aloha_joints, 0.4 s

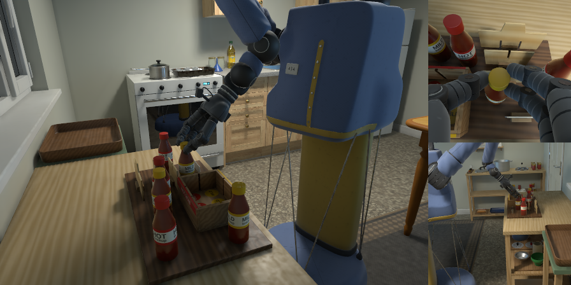R joints 132 -2 -129 131 -71 -16 -36, 677 -37 143, 64 -24 -73, -34 -94 2, 20, tips 0 -25 176, 15 18 178, -15 17 178. Torso joints 588. Base. Camera 1108 639 443, -58 -74 -35, -78 63 -3
[2.299, -0.040, -2.255, 2.286, -1.232, -0.275, -0.629, 0.13, 0.000, -0.025, 0.176, 0.015, 0.018, 0.178, -0.015, 0.017, 0.178, 0.588, 0.000, 0.000, 0.000]

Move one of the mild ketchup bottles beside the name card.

[2.309, -0.042, -2.245, 2.293, -1.237, -0.263, -0.622, 0.04, 0.000, -0.017, 0.174, 0.015, 0.010, 0.175, -0.015, 0.011, 0.175, 0.588, 0.000, 0.000, 0.000]
